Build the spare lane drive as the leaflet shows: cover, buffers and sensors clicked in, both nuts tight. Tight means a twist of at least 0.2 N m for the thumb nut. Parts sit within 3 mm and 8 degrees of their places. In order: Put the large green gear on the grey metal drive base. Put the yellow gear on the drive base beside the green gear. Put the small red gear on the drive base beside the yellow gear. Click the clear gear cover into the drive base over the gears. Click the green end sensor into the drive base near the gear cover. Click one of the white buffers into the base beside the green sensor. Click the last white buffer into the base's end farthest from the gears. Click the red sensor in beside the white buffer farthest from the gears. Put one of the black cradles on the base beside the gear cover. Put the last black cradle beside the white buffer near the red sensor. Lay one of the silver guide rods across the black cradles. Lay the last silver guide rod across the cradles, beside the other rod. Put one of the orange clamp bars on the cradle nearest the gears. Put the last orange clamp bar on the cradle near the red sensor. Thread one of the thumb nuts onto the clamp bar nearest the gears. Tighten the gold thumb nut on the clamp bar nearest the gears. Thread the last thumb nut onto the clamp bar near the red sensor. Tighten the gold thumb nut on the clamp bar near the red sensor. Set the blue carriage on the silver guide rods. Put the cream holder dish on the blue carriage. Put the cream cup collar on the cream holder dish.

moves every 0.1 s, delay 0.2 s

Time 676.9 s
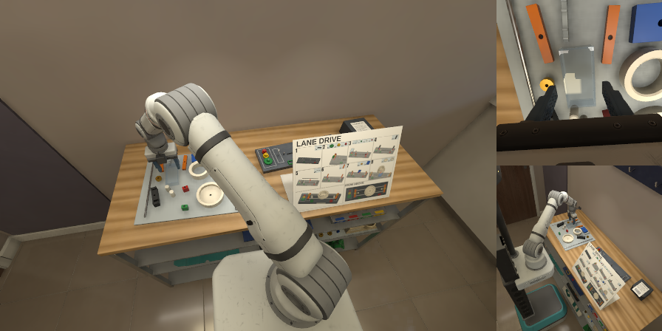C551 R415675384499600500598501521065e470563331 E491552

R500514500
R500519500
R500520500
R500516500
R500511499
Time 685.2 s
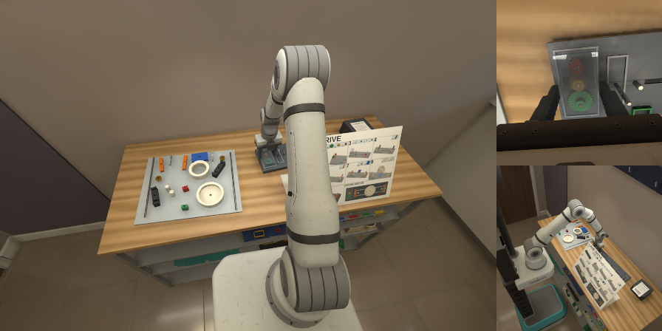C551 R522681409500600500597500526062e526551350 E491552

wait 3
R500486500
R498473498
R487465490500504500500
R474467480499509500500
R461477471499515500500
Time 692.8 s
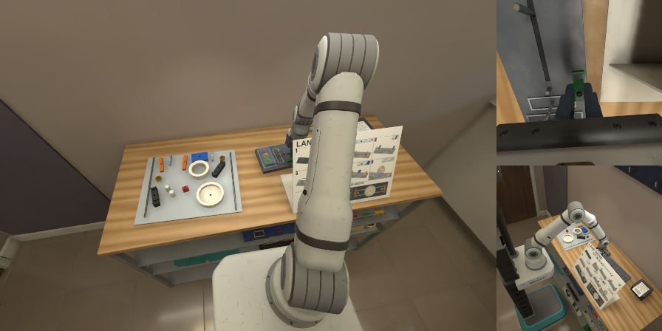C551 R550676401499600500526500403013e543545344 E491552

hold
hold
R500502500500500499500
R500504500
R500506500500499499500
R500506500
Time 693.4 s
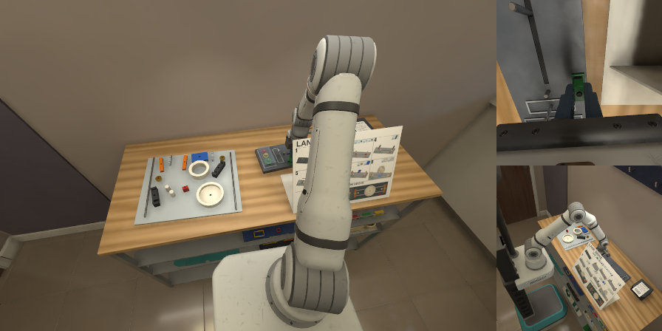C551 R550678401500600500526500403013e542546345 E491552

R500506500
R500505500
R500504500
hold
hold
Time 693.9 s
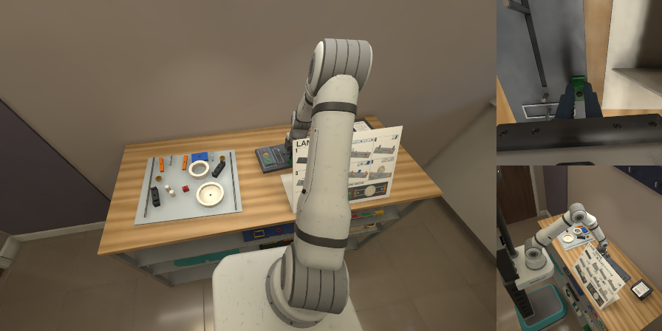C551 R550681401501600500527500404013e542548346 E491552

hold
R500503500
R500507500
R500508500
R500510500
R500512500
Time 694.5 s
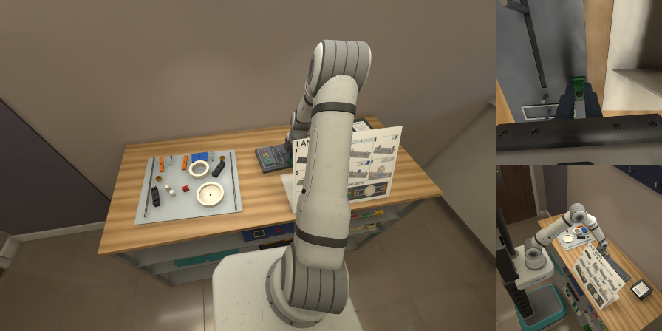C551 R550681402501600501527500404013e543548347 E491552

hold
R500508500500500500500
R500504500
R500500500
R500497500
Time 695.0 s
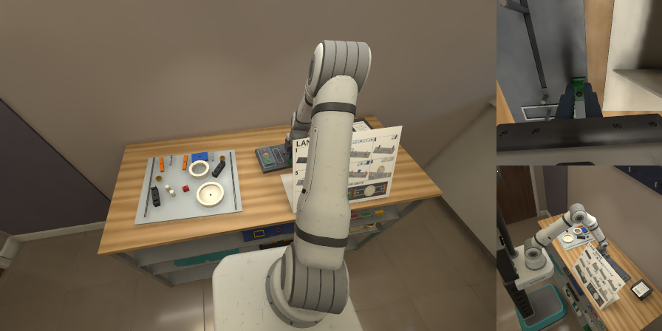C551 R550681402500600500526500404013e543548347 E491552

hold
hold
R500499499
hold
hold
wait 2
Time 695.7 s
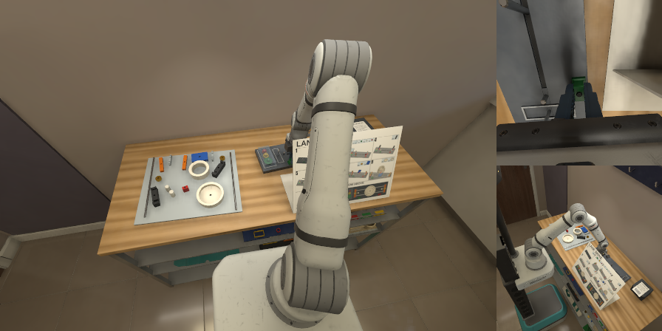C551 R550681401500600501527500404013e543548346 E491552

hold
hold
hold
R500499500500500500510
R500500500500500500509
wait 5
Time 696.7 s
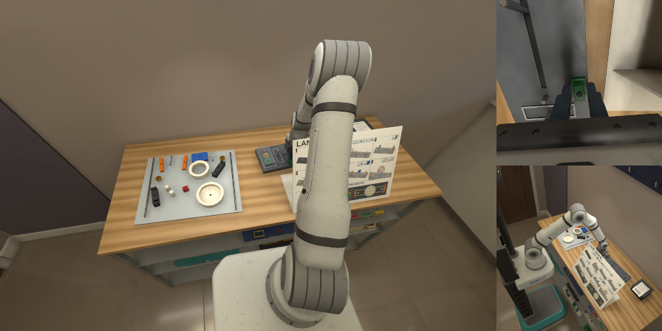C551 R550681402500600501527500404022e543548347 E491552

hold
R500486499
R497472499
R484465496500501500500
R468468491500502500500
R453479487500503500500
R444490484500504500511
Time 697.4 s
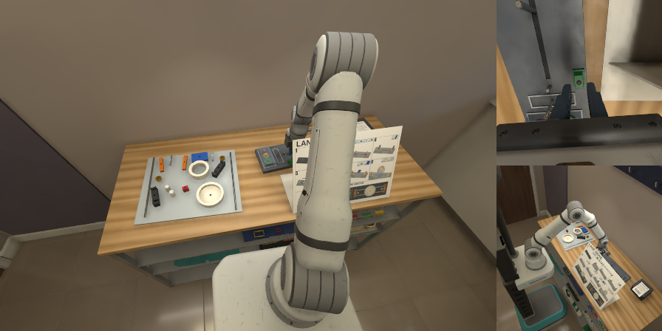C551 R546671401500600501526501403022e538540339 E491552

R441498483499505500500
R440501483499505500500
R440502482500505501500
R440501482500506501500
R441500482500507501500
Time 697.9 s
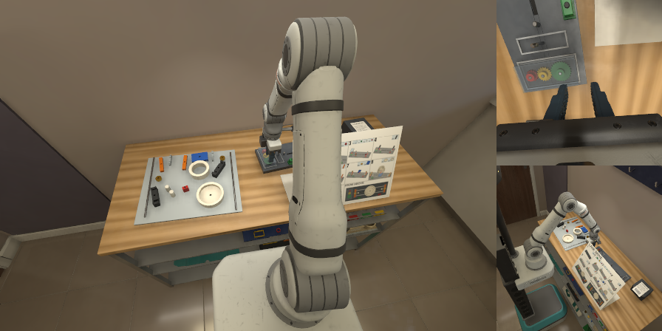C551 R517667392501600500518500402033e522536334 E491552

R441501482500507501500
R441501481500506501500
R440501481500506500500
R440501481500507500500
R441502480500507501500
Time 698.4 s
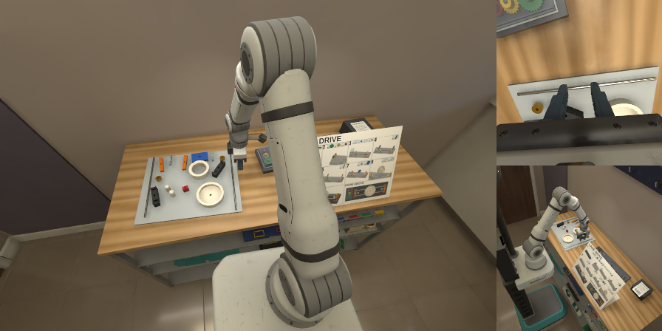C551 R486667382500600500506500400033e506536329 E491552

R442501480500506501500
R442501480500506501500
R441501479500506501500
R441501479500505501500
R443501479500504501500
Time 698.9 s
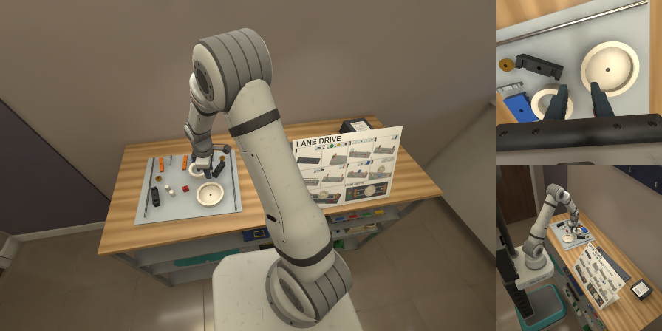C551 R455668372500600501494501400033e490539323 E491552

R445503480500504501500
R452506483500503500500
R461509486500502500500
R475513491
R487514495
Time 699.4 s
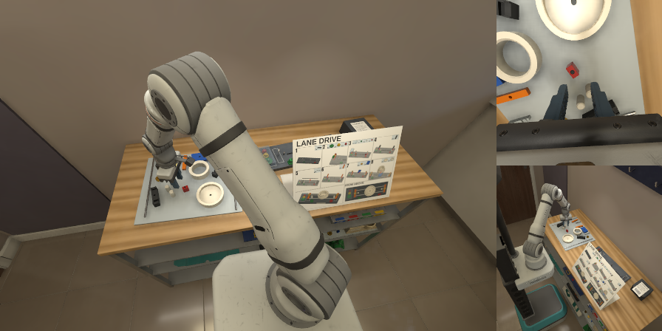C551 R427670361500600501488501401033e475546318 E491552

R495509498
hold
hold
hold
R500507500
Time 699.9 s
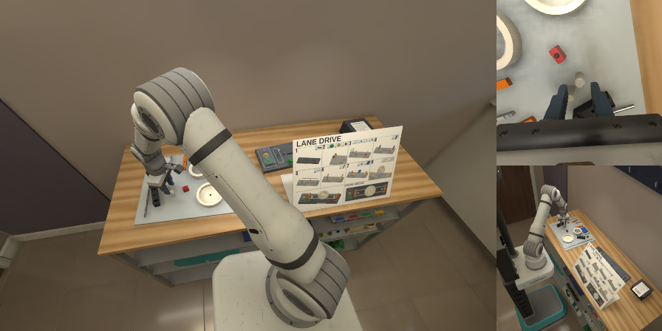C551 R422675359500600501487501401033e472549319 E491552

R500515500
R500519500
R500519500
R500515500500500501500
R500510500
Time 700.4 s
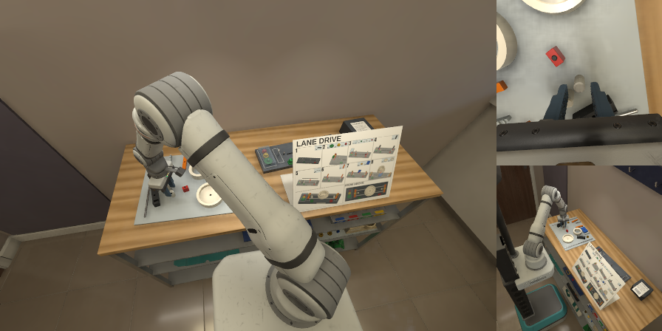C551 R422680359500600501487501401033e470553321 E491552

R500505500
hold
hold
R500499500500500500475
hold
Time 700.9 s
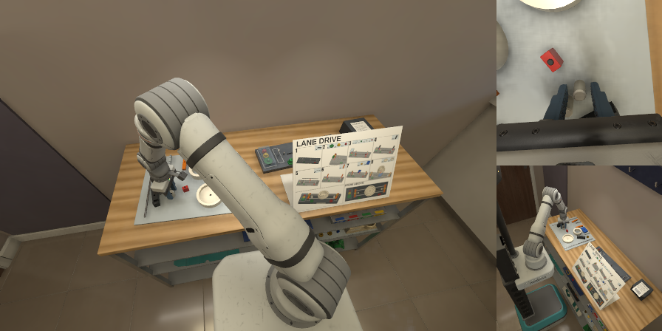C551 R421684359499600501487500401033e469555322 E491552

hold
hold
hold
hold
hold
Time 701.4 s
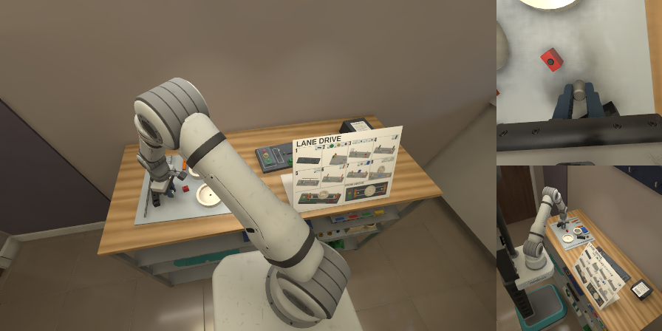C551 R421684359499600501487500401017e469555322 E491552

hold
R500489500
R501476500
R507461502
R515456506500501500500
R529461514
R543473519499501499500
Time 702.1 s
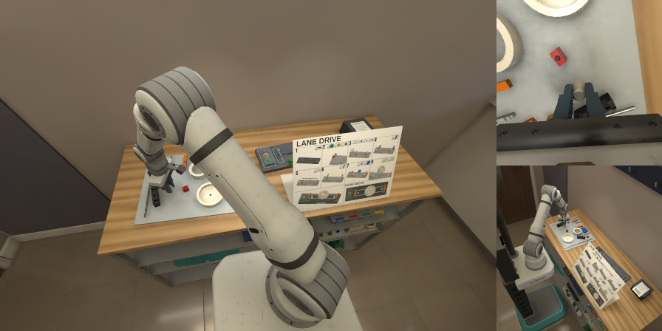C551 R424670361499600501487501401017e475546318 E491552

R552486523499502499500
R554495524
R555499524500502500500
R555500524
R555500525501502499500
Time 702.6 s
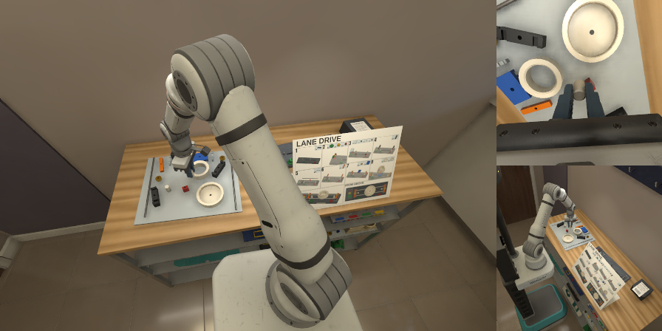C551 R450663372499600500484500401017e491538322 E491552

R555500525501502499500
R555500524500502499500
R555499524500502500500
R555500524500502500500
R555500524500502499500
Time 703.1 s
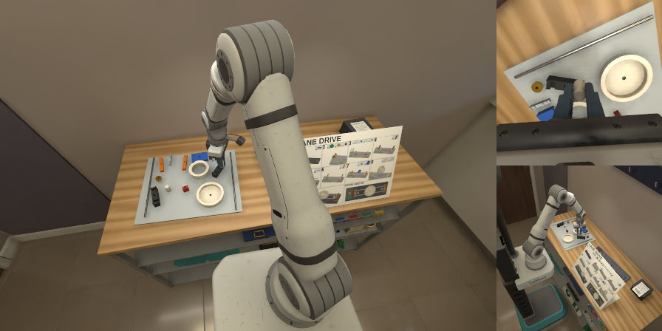C551 R479663385499600500480500402017e506536328 E491552

R555500524500502499500
R555500525501502499500
R555500525501502500500
R554500524500502500500
R554500524500502499500
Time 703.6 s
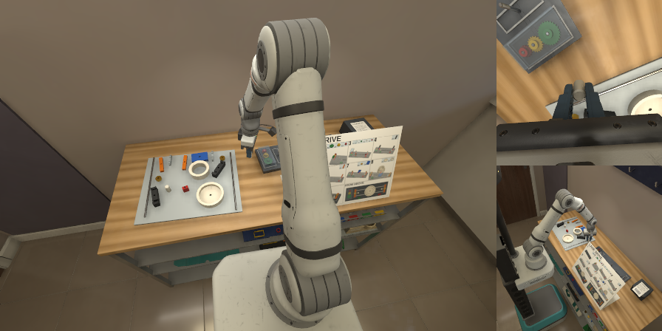C551 R508663398499600501477500403017e520537335 E491552

R555500524500502499500
R554503524
R550508522
R539516517
R527522512
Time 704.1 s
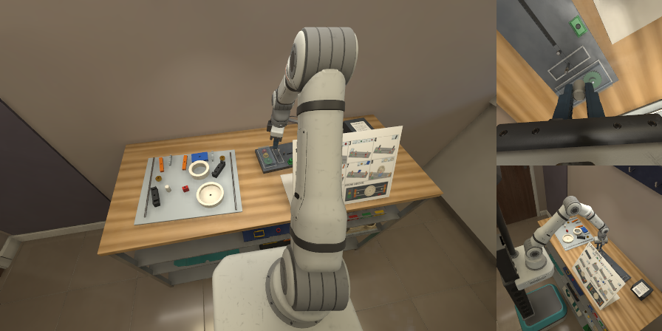C551 R535665411499600500474500403017e534543342 E491552

R514523506
R506519503
R501510501
R500503500
hold
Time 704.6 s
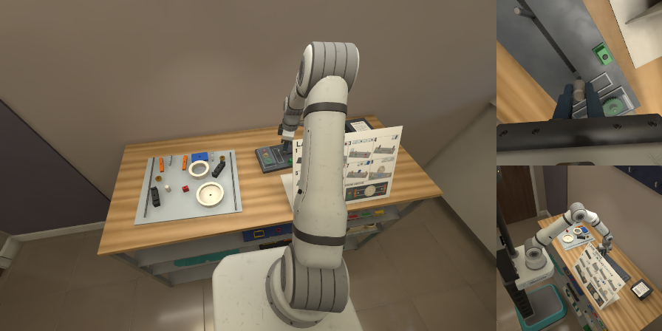C551 R543674414500600500474500403017e538550348 E491552

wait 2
R499502499
R499504499500501500500
R499506500
R500506500
R500506500
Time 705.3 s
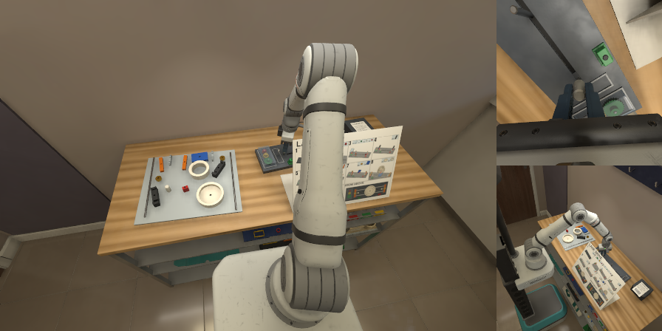C551 R543675414500600500474500404017e538551349 E491552

R500505499
R500505500
R500506500
R500506500
R500504500
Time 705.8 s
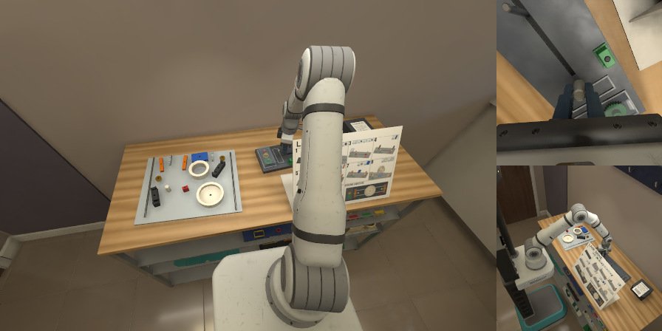C551 R543679414500600501474500404017e538553351 E491552

R500502500
hold
hold
hold
R500503499
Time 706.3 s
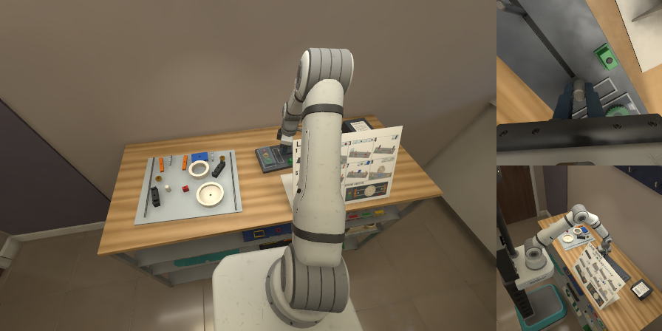C551 R543680414500600501474500404017e538553351 E491552

R500506499
R500509499
R500511499
R500512499
hold
R500507499
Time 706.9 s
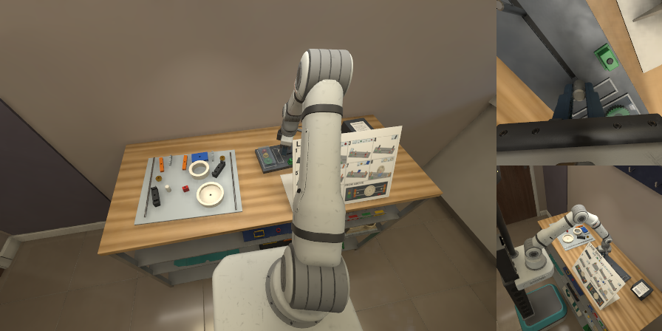C551 R543681415500600501473501404017e538554352 E491552

R500502499
R500498499
R500495499
hold
hold
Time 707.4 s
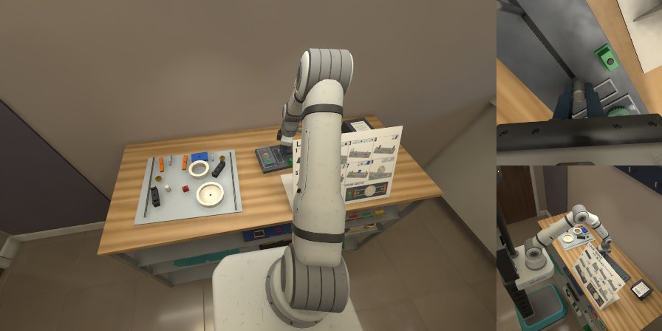C551 R543681414500600501474501404017e538554351 E491552

R500499499
hold
hold
hold
hold
hold
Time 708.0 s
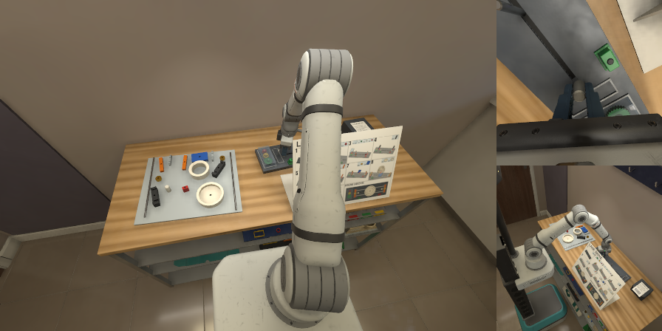C551 R543681414500600501474501404017e538554351 E491552

hold
hold
R500499500500500500510
R500499500500500500509
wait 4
R500486499
R497472498
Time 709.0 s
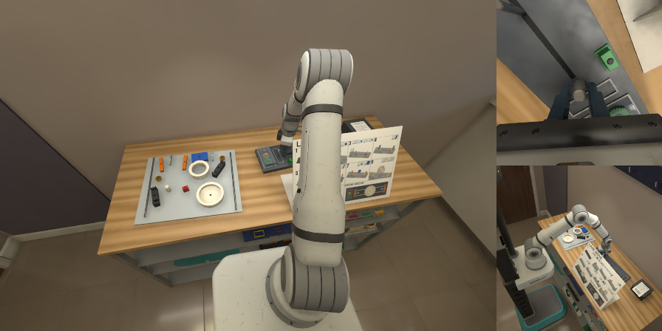C551 R543681414500600501474501404026e538554351 E491552

R484464493500499500500
R468468488500498500500
R453479483500497500500
R445491479499496500507
R442499478499495500500
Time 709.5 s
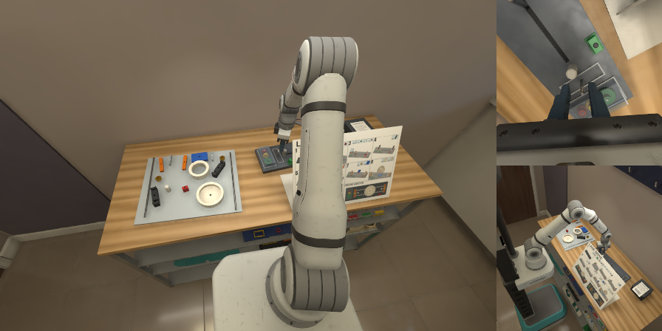C551 R534667411500600501475501403026e532543343 E491552

R442501479500495500500
R442501478500495500500
R442500477500494501500
R441501478500493501500
R442501478500493501500
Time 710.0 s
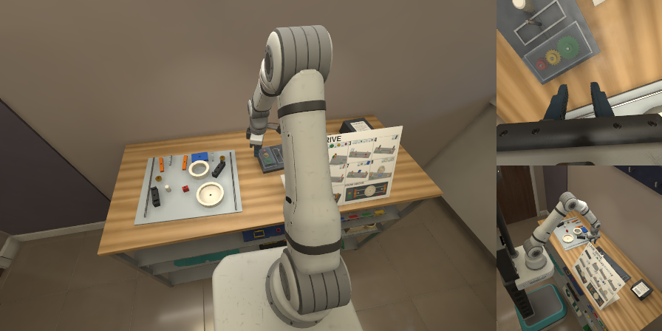C551 R504667399500600500484501401033e516540337 E491552

R442501478500493500500
R442501478500494500500
R441501478499494500500
R441501478499493501500
R442501478500493501500
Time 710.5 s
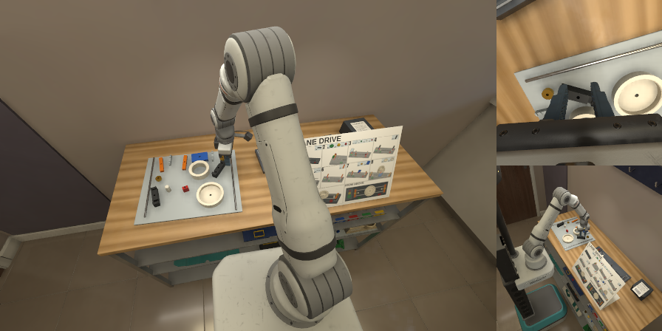C551 R473667387500600501496501400033e500540331 E491552

R442501478500494501500
R442501477500494500500
R442501478500495500500
R442501479500495501500
R445503479500496501500
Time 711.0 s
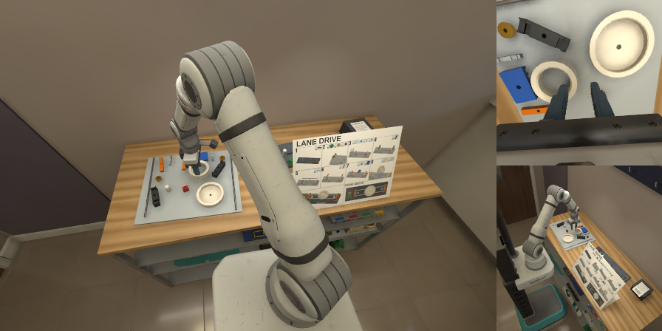C551 R442668375500600500508500400033e484544325 E491552

R452506482500497501500
R461509485
R475513491
R487514495
R495509498
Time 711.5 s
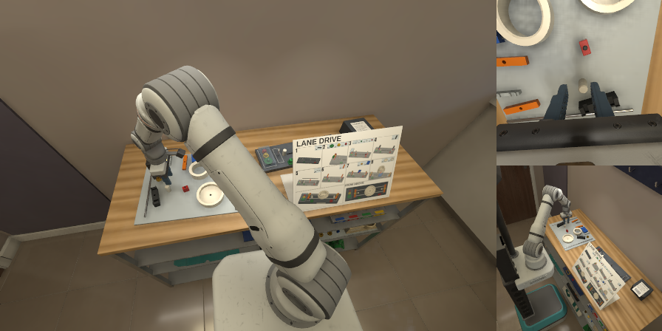C551 R418671366500600500513501401033e471552321 E491552

hold
R500500500
hold
R500501500
R500507500500499500500
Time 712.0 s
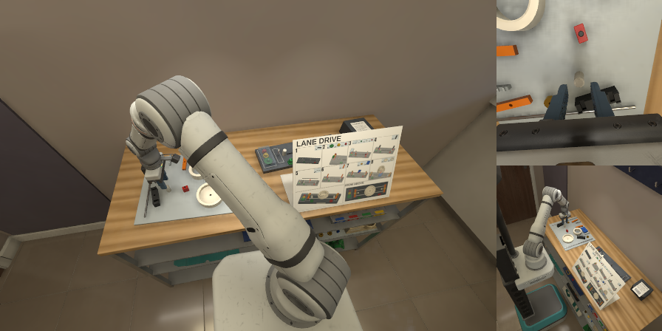C551 R415674365499600500513500401033e470554321 E491552

R500514500
R500519500
R500519500
R500515500
R500510500
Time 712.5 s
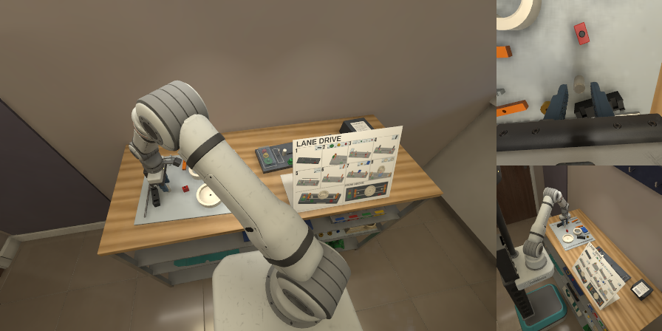C551 R415681365499600500514500401033e467558323 E491552

R501505500
R500502500
hold
R500500500500500500475
hold
